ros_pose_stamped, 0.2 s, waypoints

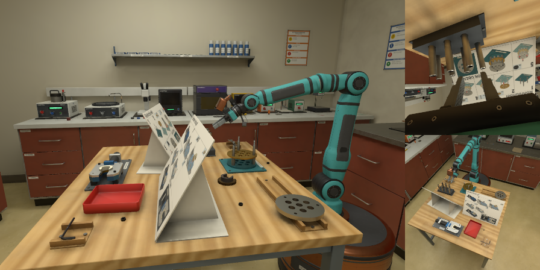R 713 122 1005, 80 15 -57, -19 98 0, 35. Base. Camera 587 1414 1262, 15 -96 -23, -99 -15 0
pose: {position: {x: 0.7126, y: 0.1218, z: 1.0048}, orientation: {x: -0.083, y: 0.883, z: 0.043, w: 0.459}}
gripper: {position: 0.0349}
base: {forward: 0.0000, left: 0.0000, turn_left: 0.000}

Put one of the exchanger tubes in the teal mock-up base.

pose: {position: {x: 0.7165, y: 0.1226, z: 0.9956}, orientation: {x: -0.082, y: 0.884, z: 0.044, w: 0.459}}
base: {forward: -0.0002, left: -0.0001, turn_left: 0.000}
